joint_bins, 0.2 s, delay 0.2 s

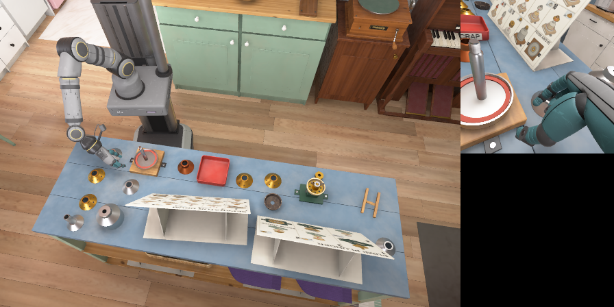R joints 35 32 24 107 43 43 -66, 471 33 83, -28 37 -88, 87 49 -7, 24, tips 13 14 105, 13 64 106, 6 37 62. Torso joints 518. Base. Camera 1094 510 1203, -51 0 -86, 1 100 -1

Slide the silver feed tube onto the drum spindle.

124 134 121 114 132 116 146 74 128 128 128 128 128 128 128 128 128 128 128 128 128
